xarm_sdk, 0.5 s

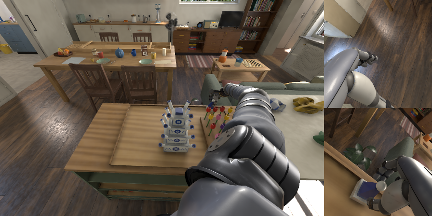R 333 -851 88, 0 0 -100, 74 -68 0, 38, tips 15 19 125, 24 73 125, 6 72 126, -10 40 66, -21 39 59. L 534 295 454, 0 0 -100, -100 0 0, 96, tips 15 12 123, 21 -106 124, 4 -106 125, -13 -107 122, -28 -104 102. Base. Head -46 43. Camera 108 -60 707, 51 -52 -68, -72 -70 0
right.set_servo_cartesian([333.3, -850.5, 88.1, -179.8, 0.1, 47.3])
right.set_gripper_position(338)
right.move_thumb(14.9, 19.1, 124.7)
right.move_index(23.7, 72.7, 125.4)
right.move_middle(6.0, 71.7, 125.7)
right.move_ring(-9.6, 40.5, 65.7)
right.move_little(-21.5, 39.4, 59.2)
left.set_servo_cartesian([534.0, 294.8, 454.2, -180.0, 0.0, -90.0])
left.set_gripper_position(850)
left.move_thumb(15.1, 12.0, 123.1)
left.move_index(21.1, -105.7, 124.2)
left.move_middle(4.0, -106.2, 125.3)
left.move_ring(-12.5, -106.9, 121.5)
left.move_little(-28.1, -104.4, 102.2)
base.move(0.0, 0.0, 0.0)
head.move(-45.8, 43.0)

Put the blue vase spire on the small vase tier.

right.set_servo_cartesian([334.0, -850.5, 70.2, -179.9, 0.2, 47.3])
right.set_gripper_position(191)
right.move_thumb(15.0, 28.4, 124.7)
right.move_index(23.7, 63.2, 125.4)
right.move_middle(6.0, 66.6, 124.8)
right.move_ring(-9.6, 40.6, 64.8)
right.move_little(-21.3, 39.3, 58.6)
left.set_servo_cartesian([534.0, 295.1, 454.1, -180.0, 0.0, -90.0])
head.move(-45.7, 43.0)
